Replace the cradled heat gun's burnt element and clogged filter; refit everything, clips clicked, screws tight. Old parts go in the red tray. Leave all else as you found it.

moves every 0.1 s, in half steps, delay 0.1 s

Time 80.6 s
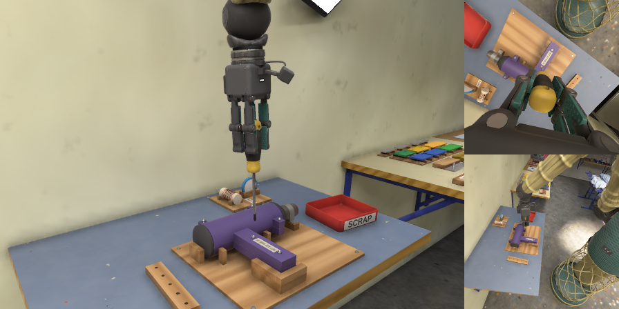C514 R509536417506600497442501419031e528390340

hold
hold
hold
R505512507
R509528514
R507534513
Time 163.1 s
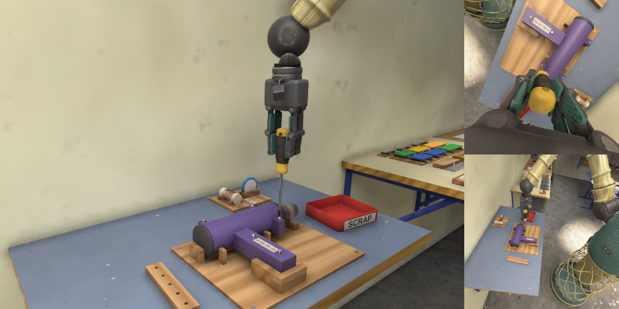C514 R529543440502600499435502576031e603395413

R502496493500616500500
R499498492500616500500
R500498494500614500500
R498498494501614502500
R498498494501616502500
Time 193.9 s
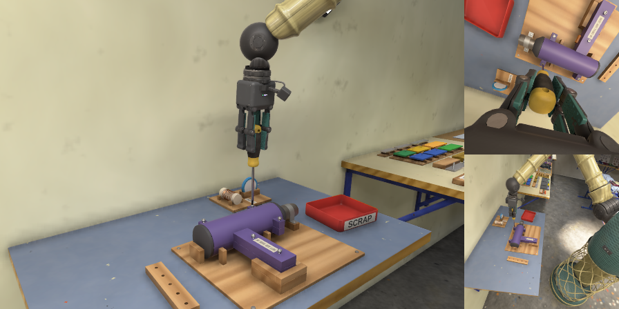C514 R512545458497600504427501432031e608417433

R502498499
R502488499
R502484499500534500500
R502488499500582500500e458456466
R501494497500610500500
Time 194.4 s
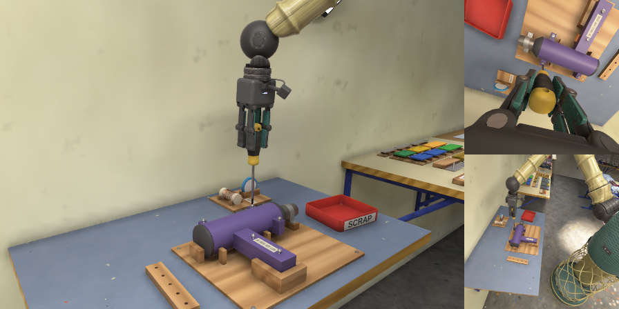C514 R512543459498600504416500446031e605412429

R501498497500614500500
R501496497500614500500
R504498499500616500500
R504500499500616500500
R501498497500616500500
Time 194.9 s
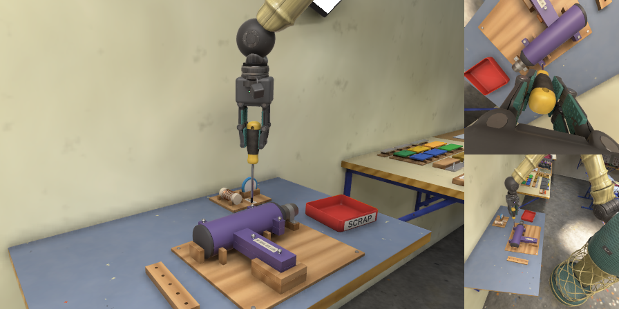C514 R513543458503600504412501548031e585399415

R502496495500616500500
R502496495500614500500
R501498496501614502500
R499500496501616502500
R501500496500616500500
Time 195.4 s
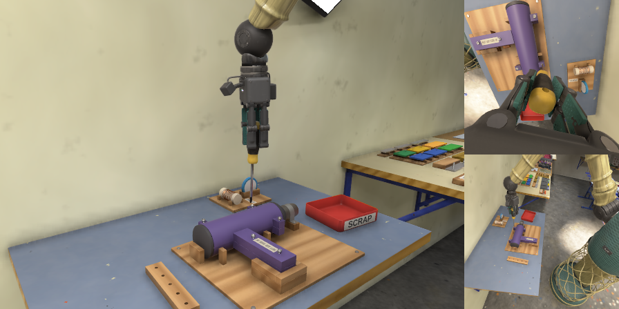C514 R513543458504600500501500600031e566394401

R499498496498614501500
R499498496498614501500
R499498496500614500500
R497498497500616500500
R497498497500616500500
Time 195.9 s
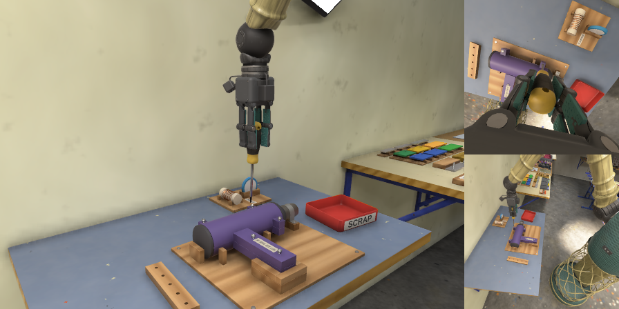C514 R513543457502600495588501547031e549394389

R497498497500614500500
R497498499501614502500
R496498501501616502500
R496500501500616500500
R497500499500614500500
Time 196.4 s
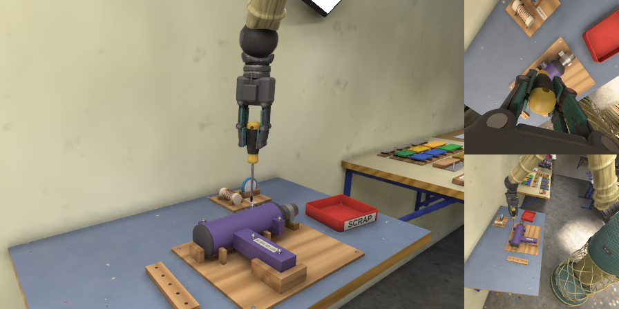C514 R512543457496600496583501444031e531399376

R498500501500614500500
R499498503500616500500
R499498503500616500500
R501500502500614500500
R501500502501614502500
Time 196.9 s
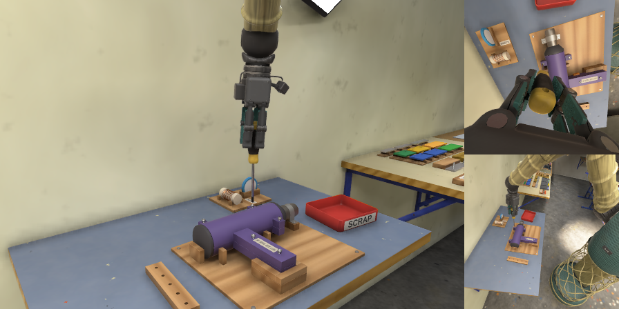C514 R511543458495600501490500401031e513410363

R501500502501600502500e442552457
R500500500500580500500
R499502498499550498500
R499506498
R502508499502504499500
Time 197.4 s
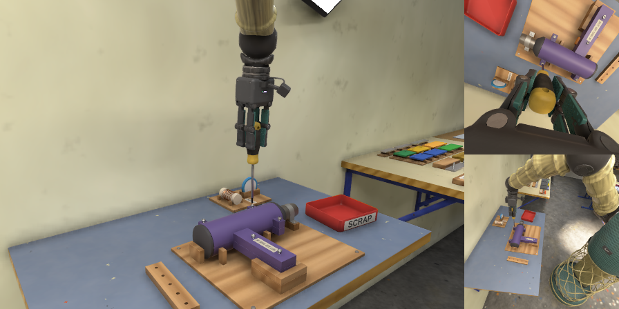C514 R511544458497600503427500432031e503420356

R502510499
R500508500
hold
hold
R500504500498454501500
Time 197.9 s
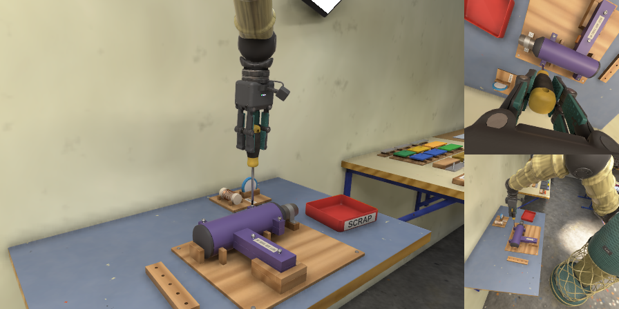C514 R511545458498600504427501432031e502421356

R499504498500408500500
R501504497500388500500e560446549
R504504499500382500500
R502504499500378500500
R502504499500378500500e569456556
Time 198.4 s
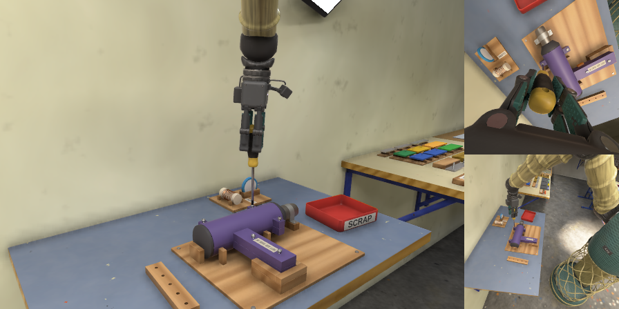C514 R511545457496600500505500400031e518407368

R502504499501378502500
R502504499503378501500
R502504499501378502500
R502504499501378502500
R502504499499378503500
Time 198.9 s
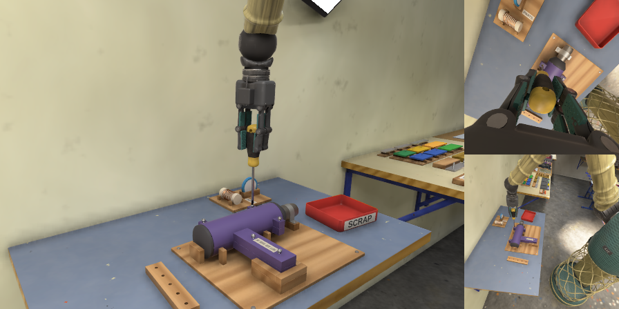C514 R512545457499600496592499461031e536398381

R502504499499378503500
R502504499499380503500
R503504501498380501500
R503504501498378501500
R505504502498378501500
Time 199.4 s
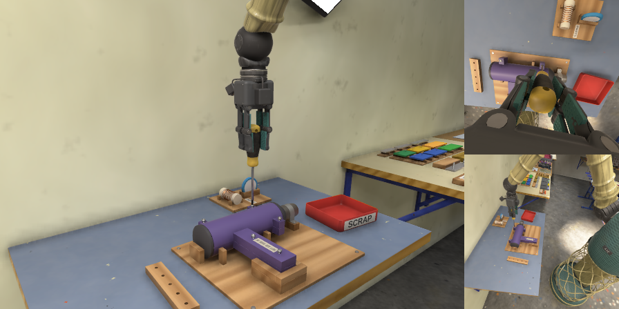C514 R512545457504600497575499566031e553395394

R505504502498380501500
R504504505498380501500
R502504506498378501500
R499504504500378500500
R499504503500378500500
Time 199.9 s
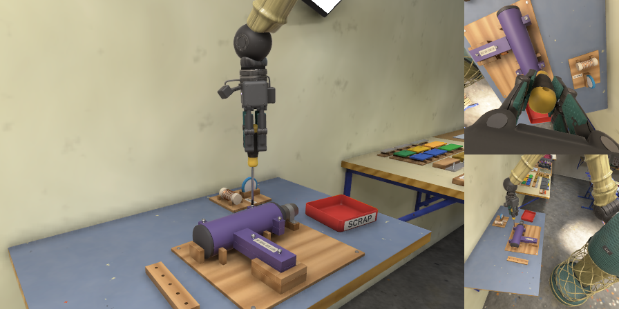C514 R513545458505600500473501596031e573397408

R499504503500378500500
R499504503501380502500
R499504503499380503500
R498504501499378503500
R497504499498378501500
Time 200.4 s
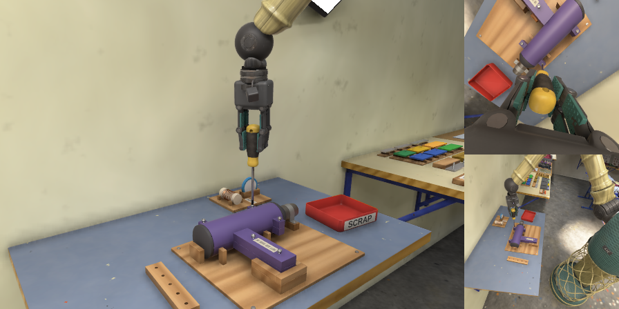C514 R512545458502600505402501518031e593405422

R497504499500380500500
R499504498498386501500
R501504497498418501500
R502504499498464501500
R500504500500492500500
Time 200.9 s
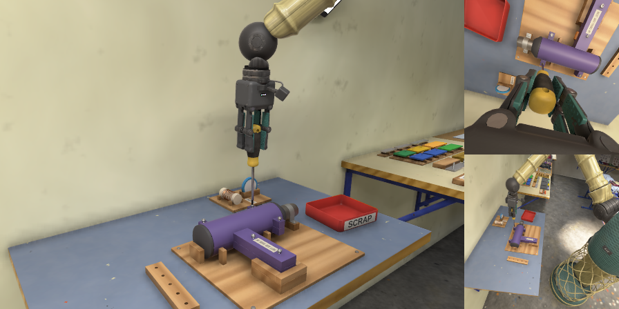C514 R512545458497600504426500432031e609417433

hold
R501504497
R504498499
R504488499501502502500
R504484499500536500500
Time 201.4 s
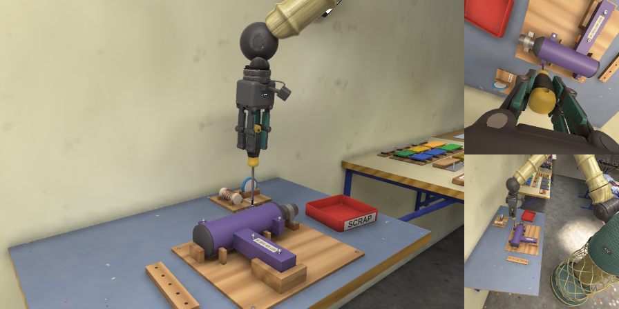C514 R512545458496600504427500432031e610416432

R501488497500580500500
R499494496500608500500e432444452
R501498496500616500500
R503496497500616500500
R504496499500616500500
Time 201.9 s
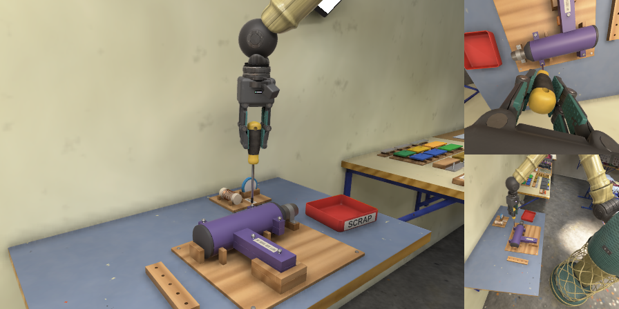C514 R512543458500600505400500507031e593403420

R503500501500614500500
R500500500500614500500
R501498496500614500500
R502496493500616500500
R502496495500616500500
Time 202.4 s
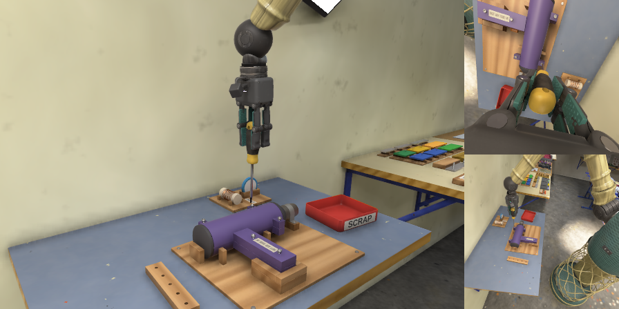C514 R513543458505600502459500591031e572395405

R501498497500614500500
R499500498500614500500
R499500496500614500500
R499498496501614502500
R499498496501616502500
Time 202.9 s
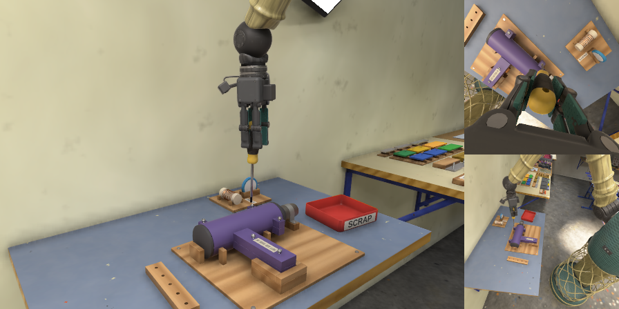C514 R513543457504600496561500579031e554394393

R497498497500616500500
R497498497498614501500
R496498499500614500500
R497500499500616500500
R497498499501616502500
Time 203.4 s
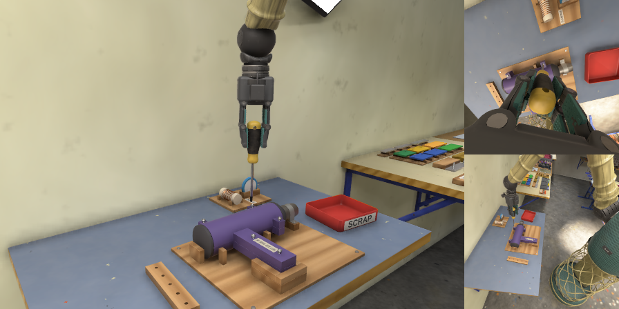C514 R512543457499600494599500484031e538397381

R498498501501614502500
R499498503500614500500
R498500501500616500500
R498500501500616500500
R500500500500614500500
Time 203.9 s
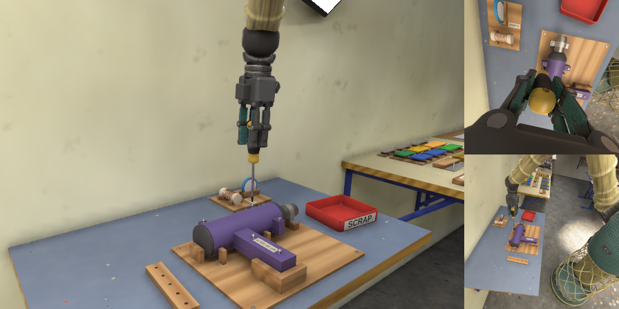C514 R511543458494600498532500405031e520405368

R501498502500614500500e430552447
R501498502500614500500
R498500501500600500500
R500500500502580499500
R502502499502550499500
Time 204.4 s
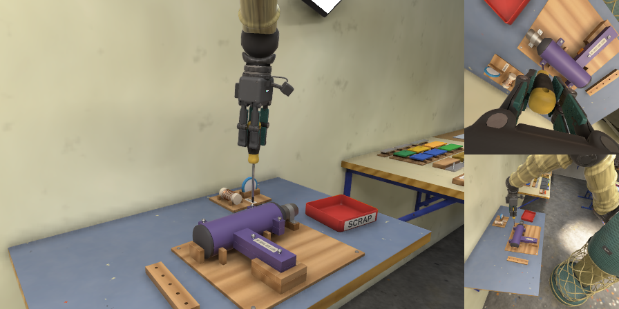C514 R511543458496600503438500421031e505418357

R501506497500520500500
R500510500
R500512500
R500508500500500500500
hold
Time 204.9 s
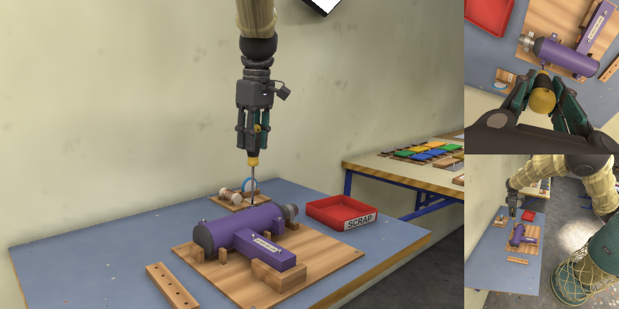C514 R512545458497600504427500432031e503419357

R499504498500500500500
hold
hold
R499504498500468500500e511488513
R501504497500424500500
R502504499500394500500e555450546
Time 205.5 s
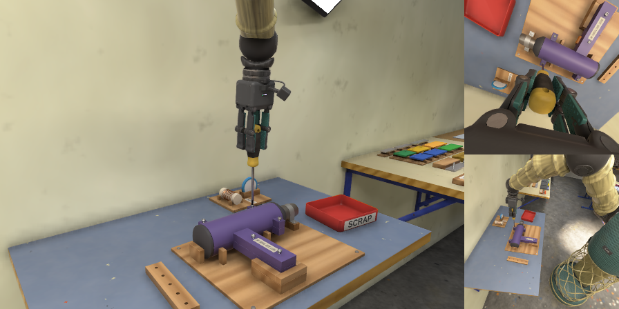C514 R511545458496600504439501421031e506416359

R504504501498382501500
R503504501500378500500
R500504500502378499500
R500504500502378499500e568462552
R500504500503378501500
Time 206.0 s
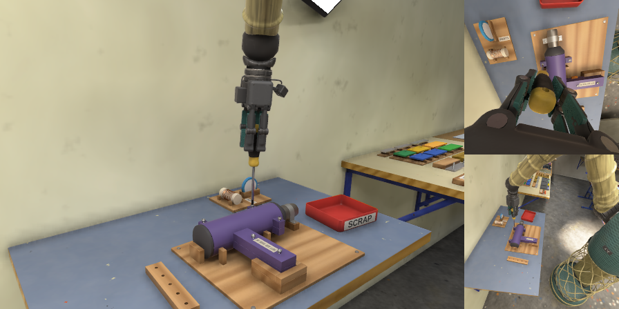C514 R512545457496600497541499409031e523404373

R502504499501376502500
R502504499501376504500
R502504499499378503500
R500504500499378503500e571482555
R502504499499378503500
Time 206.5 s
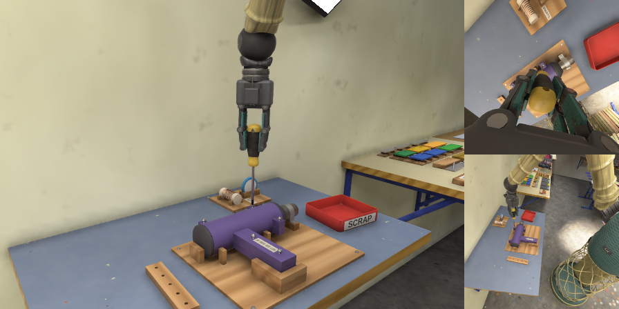C514 R512545457501600495600499497031e541397386

R502504499499378503500
R503504501498378501500
R503504501498376501500
R501504502500378500500
R501504502500378500500
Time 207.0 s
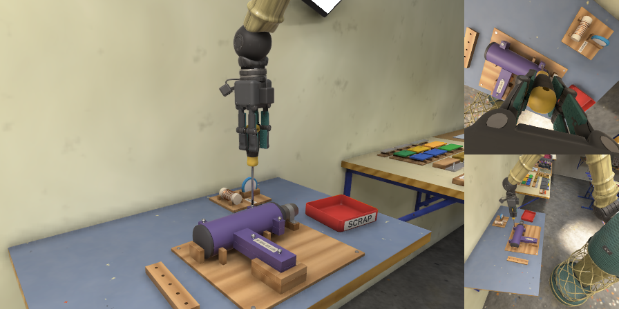C514 R513545457505600497546500589031e559395398

R501504502500378500500
R501504502500378500500
R501504504500376500500
R499504504502376499500
R499504503502378499500
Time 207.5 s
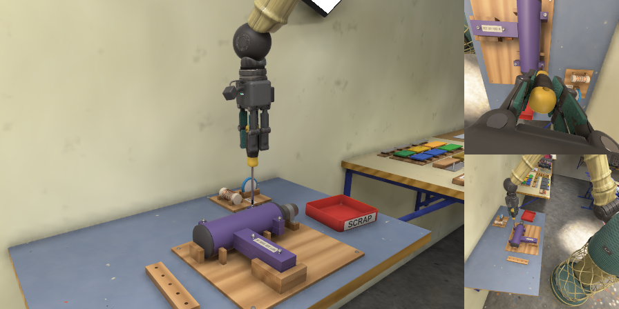C514 R513545458505600502439501580031e578398412

R498504501503378501500
R498504501501378502500
R496504501500378500500
R496504501500378500500
R498504501501382502500
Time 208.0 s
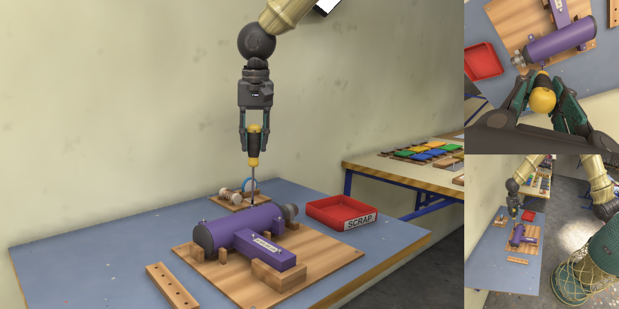C514 R512545458500600505402501480031e600409426

R499504498501404502500
R500504500501450502500
hold
hold
R497504499
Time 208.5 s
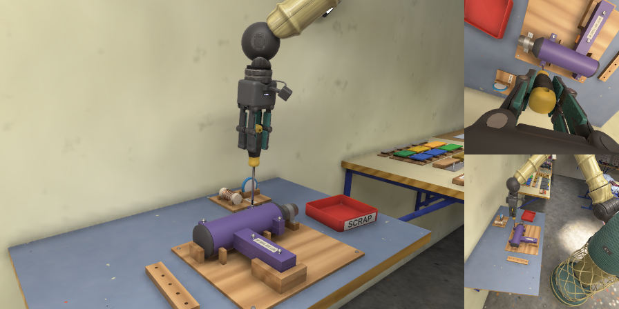C514 R512545458497600504426500432031e608416432

R496498501500498500500
R493488505497498499500
R492468507496502495500
R491442505494508496500
R487430498495512498500e509484488
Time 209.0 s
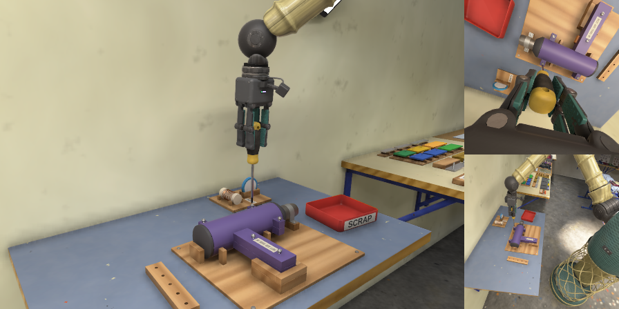C514 R511541459499600501426500433031e609415431

R480436490497514499500e499482485
R471454483497514499500
R458472479496514499500
R448484474496514499500
R444494469496514499500
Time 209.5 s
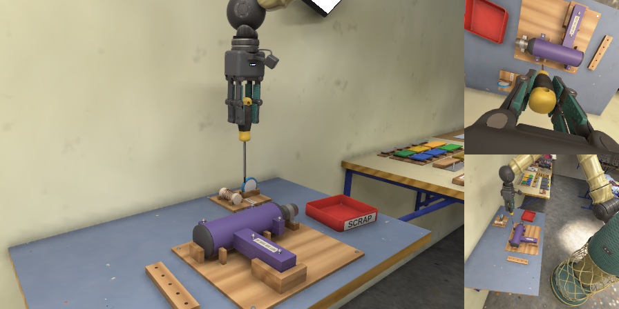C514 R503528456500600498418499443031e603411428

R437498465496514499500
R430500459494514500500
R425500457494514500500
R421500456494514500500
R418500455492514501500
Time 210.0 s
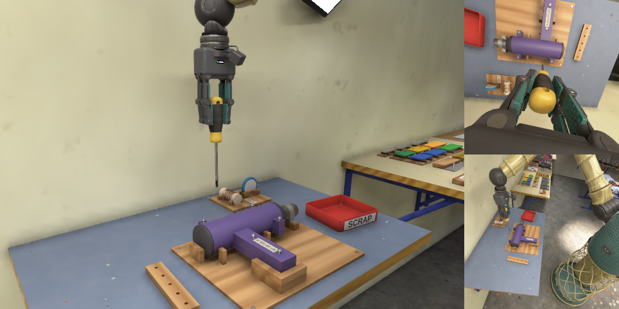C514 R485528446501600492411497454031e584410425

R415500452492514501500
R413500453492514501500
R410498451494514500500
R412500451493514498500
R415500452493514498500
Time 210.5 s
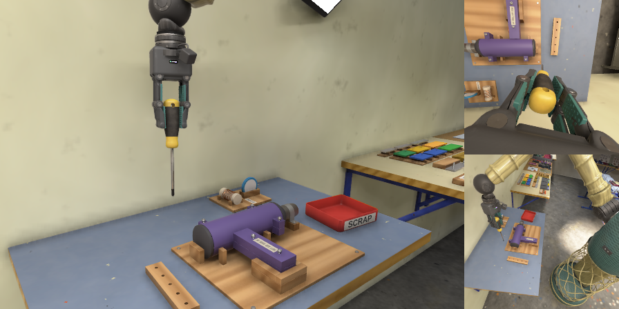C514 R462528433501599486406496467031e563413420

R417500453491514499500
R421500456492514501500
R423502457494514500500
R429502462495514498500
R436500464495514498500
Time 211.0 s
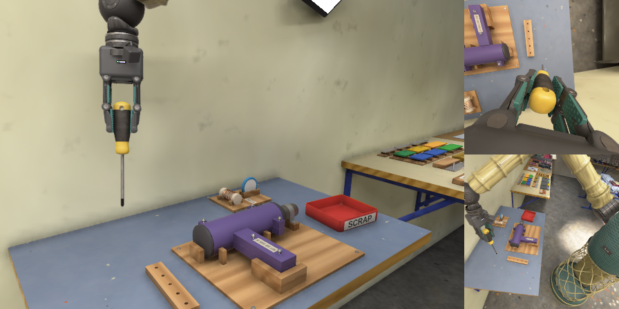C514 R440529421500598479402496479031e544419414

R444500467495514498500
R451500471495514498500
R460500476497514497500
R470500481497514499500
R481498488499514498500
